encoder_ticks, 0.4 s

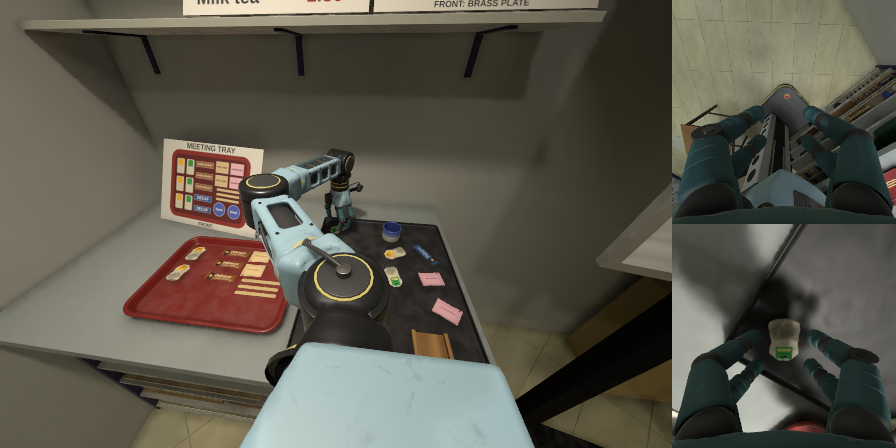R joints 89 45 95 73 89 86 -66, 127 -731 840, 0 0 -100, -62 79 0, 46, tips 19 -31 131, 19 31 131, -19 31 131, -19 -31 131. L joints 27 117 13 133 -44 101 -1, 265 288 1070, 0 1 -100, 71 -70 0, 40, tips 19 28 131, 19 -28 131, -19 -28 131, -19 28 131. Torso joints 599. Base. Head -83 37. Camera 62 -88 1314, 10 -79 -60, -99 -12 0
3062,2561,3125,2877,3066,3027,1298,46,19,-31,131,19,31,131,-19,31,131,-19,-31,131,2351,3374,2198,3558,1550,3193,2042,40,19,28,131,19,-28,131,-19,-28,131,-19,28,131,599,0,0,2048,1103,2467

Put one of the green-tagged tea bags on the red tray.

3058,2574,3131,2862,3065,3023,1316,46,19,-31,131,19,32,131,-19,31,131,-19,-31,131,2351,3374,2199,3558,1550,3193,2042,40,19,28,131,19,-28,131,-19,-28,132,-19,28,131,599,0,0,2048,1103,2467
